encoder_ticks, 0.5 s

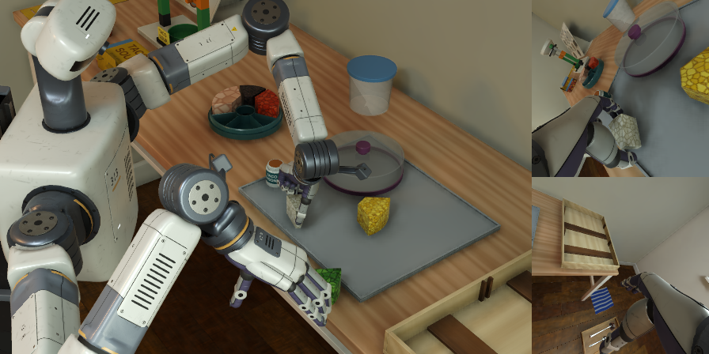R joints 93 73 -48 120 -94 103 -137, 437 -331 334, 0 0 -100, 100 0 0, 96, tips 15 -12 123, 21 106 124, 4 106 125, -13 107 122, -28 104 102. L joints 108 35 -125 110 98 -101 163, 430 247 49, -20 -3 -98, 14 -99 0, 72, tips 15 -4 125, 23 -90 125, 6 -90 125, -10 -40 66, -22 -39 59. Torso joints 672. Base. Camera 507 -1153 1156, -8 80 -59, 100 10 -1
3102,2880,1507,3418,984,3217,492,96,15,-12,123,21,106,124,4,106,125,-13,107,122,-28,104,102,3282,2441,620,3298,3166,903,3897,72,15,-4,125,23,-90,125,6,-90,125,-10,-40,66,-22,-39,59,672,0,0,2048

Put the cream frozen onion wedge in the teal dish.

3102,2880,1507,3418,983,3217,492,96,15,-12,123,21,106,124,4,106,125,-13,107,122,-28,104,102,3282,2440,621,3298,3166,903,3897,56,15,-9,125,23,-80,125,6,-80,125,-10,-40,66,-21,-39,59,672,0,0,2048
